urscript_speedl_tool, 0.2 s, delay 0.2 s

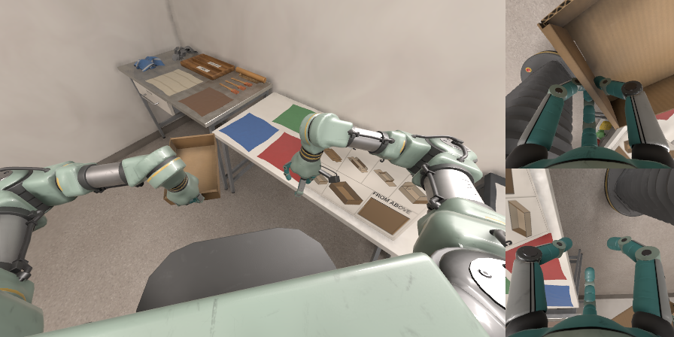R 162 503 323, -1 100 0, -96 -1 -29, 60, tips 0 -38 147, 33 19 147, -33 19 146. L -202 517 272, -3 98 20, -17 -20 96, 3, tips 0 15 146, 5 -4 146, -5 -4 145. Base. Head -10 52. Camera 1500, 0 79 61, 100 0 0

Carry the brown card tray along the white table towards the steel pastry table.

speedl(in_tool([0.000, 0.002, 0.000, 0.00, 0.00, 0.00]), a=5) # right
rq_move(147) # right
set_thumb([0.000, 0.000, 0.000]) # right
set_index([0.000, 0.000, 0.000]) # right
set_middle([0.000, 0.000, 0.000]) # right
speedl(in_tool([0.002, 0.000, 0.000, 0.00, 0.00, 0.00]), a=5) # left
rq_move(200) # left
set_thumb([0.000, 0.000, 0.000]) # left
set_index([0.000, 0.000, 0.000]) # left
set_middle([0.000, 0.000, 0.000]) # left
set_base([0.219, 0.163, -0.15])
set_head([0.00, 0.00])
